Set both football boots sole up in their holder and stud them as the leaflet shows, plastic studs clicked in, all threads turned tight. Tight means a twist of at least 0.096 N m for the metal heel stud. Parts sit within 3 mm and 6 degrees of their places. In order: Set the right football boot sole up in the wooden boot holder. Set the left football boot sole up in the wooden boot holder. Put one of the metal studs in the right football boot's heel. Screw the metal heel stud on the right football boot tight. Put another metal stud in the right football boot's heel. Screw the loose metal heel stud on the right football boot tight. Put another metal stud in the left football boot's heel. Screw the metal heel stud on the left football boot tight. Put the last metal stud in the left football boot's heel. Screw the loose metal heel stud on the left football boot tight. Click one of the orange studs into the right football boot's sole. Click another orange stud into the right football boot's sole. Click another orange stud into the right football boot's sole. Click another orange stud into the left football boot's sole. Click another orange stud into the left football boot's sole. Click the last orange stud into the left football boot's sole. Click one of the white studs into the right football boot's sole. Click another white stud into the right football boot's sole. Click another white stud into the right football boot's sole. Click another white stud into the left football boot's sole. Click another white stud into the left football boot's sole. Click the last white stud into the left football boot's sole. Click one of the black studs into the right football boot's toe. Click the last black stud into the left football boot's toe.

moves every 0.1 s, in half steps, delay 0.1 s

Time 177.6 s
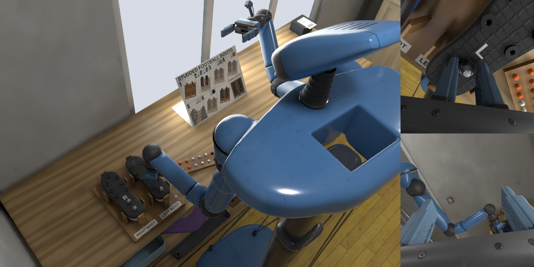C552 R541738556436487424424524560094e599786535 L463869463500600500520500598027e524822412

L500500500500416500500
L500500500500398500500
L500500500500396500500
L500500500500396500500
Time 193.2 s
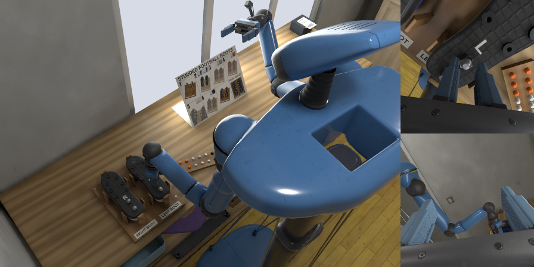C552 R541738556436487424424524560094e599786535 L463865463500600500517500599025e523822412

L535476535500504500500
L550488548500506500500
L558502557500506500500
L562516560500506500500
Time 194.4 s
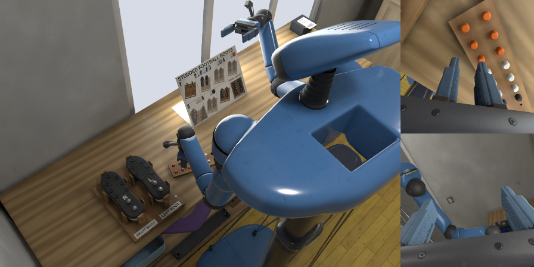C552 R541738556436487424424524560094e599786535 L497879495500600499529501596025e526821421

L519540519
L509528509
L502516502
hold
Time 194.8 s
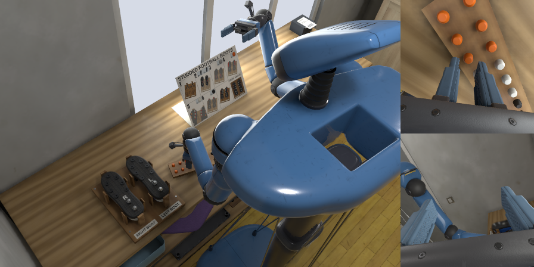C552 R541738556436487424424524560094e599786535 L502888500499600500531500595025e526820424

L500500498
hold
hold
L498512502
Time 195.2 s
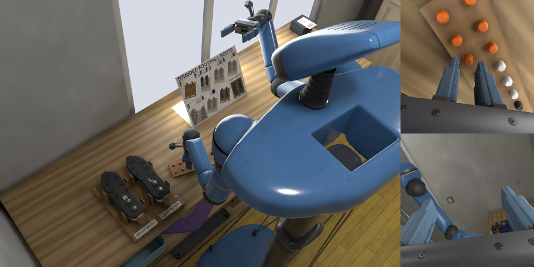C552 R541738556436487424424524560094e599786535 L502889500500600500531500595025e526820424

L494524501
L494524499
L498520500
L500512500
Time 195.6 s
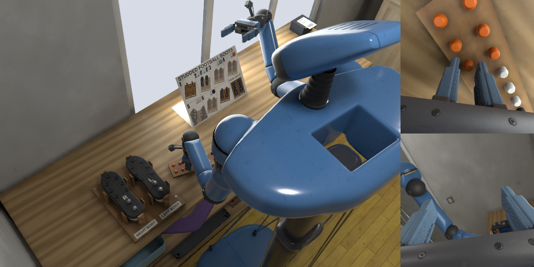C552 R541738556436487424424524560094e599786535 L501893500500600500531500595025e526820425

hold
hold
L500498500500500500475
hold
hold
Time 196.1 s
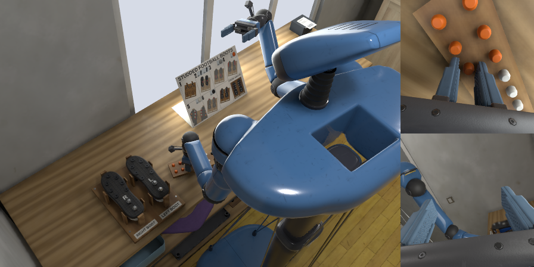C552 R541738556436487424424524560094e599786535 L501895500500600500531500595025e526820426

hold
hold
hold
hold
L500494500
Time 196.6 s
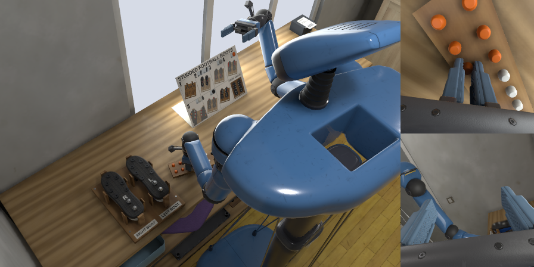C552 R541738556436487424424524560094e599786535 L501895500500600500531500595015e526820426

L500484500
L498472498
L492462497500498500500
L481450491500494500500
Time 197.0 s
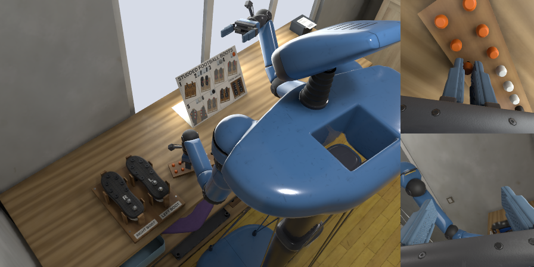C552 R541738556436487424424524560094e599786535 L500890500500600500531500595015e526820425

L468442485500490500500
L453440479498486500500
L439440473498482500500
L431440472500478500500
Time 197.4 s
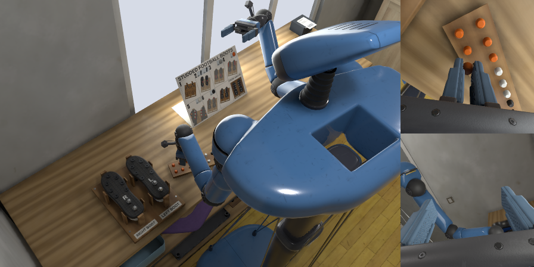C552 R541738556436487424424524560094e599786535 L492877496500600500522500598015e525820423

L428440469500476500500
L424446467498476500500
L422452466498476500500
L418462466500476502500
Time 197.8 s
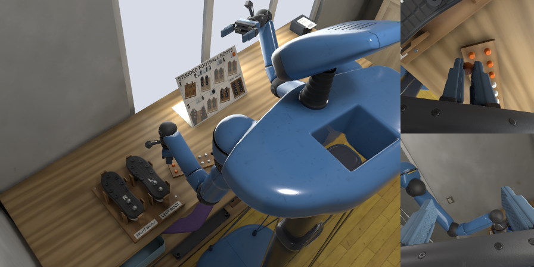C552 R541738556436487424424524560094e599786535 L475865489500600500504500600015e520820424

L414474465500474502500
L410486463500472500500
L409494460498472500500
L407496460498472502500
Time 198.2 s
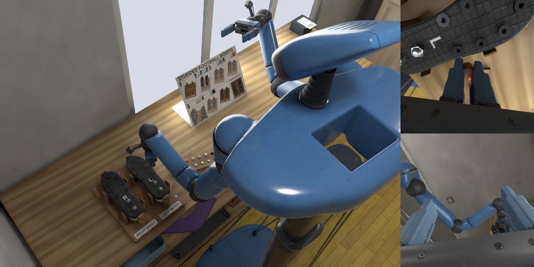C552 R541738556436487424424524560094e599786535 L456860481500600500483500599015e513818426

L407498462500470502500
L407498460500470502500
L409496460500472502500
L409496460500472502500
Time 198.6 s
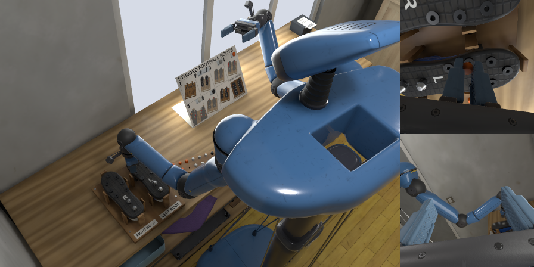C552 R541738556436487424424524560094e599786535 L435859473500600500461500592015e501814427

L409500460500472500500
L416506465500474500500
L431514472500478502500
L449520478500484502500
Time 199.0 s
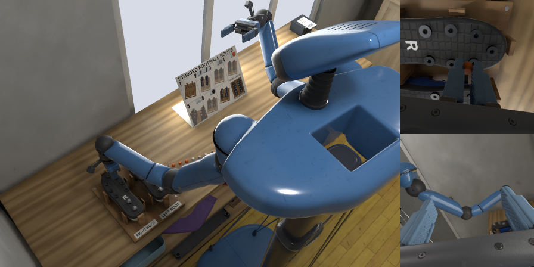C552 R541738556436487424424524560094e599786535 L416860465501600500443501582015e488807428

L466524485500490502500
L483522491500494502500
L494518497
L500510500
